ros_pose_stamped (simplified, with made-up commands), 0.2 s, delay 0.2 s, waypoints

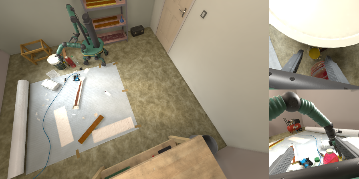R 382 16 523, 27 96 -7, 96 -27 6, 110. L 655 340 236, 24 -5 -97, -19 -98 0, 58. Base. Camera -1017 1707 2059, -2 -39 -92, -100 -5 5
right_pose: {position: {x: 0.3824, y: 0.0157, z: 0.5231}, orientation: {x: -0.569, y: -0.460, z: -0.556, w: 0.394}}
right_gripper: {position: 0.1100}
left_pose: {position: {x: 0.6547, y: 0.3396, z: 0.2360}, orientation: {x: 0.988, y: -0.095, z: 0.125, w: 0.014}}
left_gripper: {position: 0.0584}
base: {forward: 0.0000, left: 0.0000, turn_left: 0.000}

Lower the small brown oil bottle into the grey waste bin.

right_pose: {position: {x: 0.3823, y: 0.0157, z: 0.5235}, orientation: {x: -0.569, y: -0.460, z: -0.556, w: 0.394}}
left_pose: {position: {x: 0.6628, y: 0.3379, z: 0.2036}, orientation: {x: 0.987, y: -0.095, z: 0.128, w: 0.015}}
base: {forward: 0.0004, left: -0.0002, turn_left: 0.000}
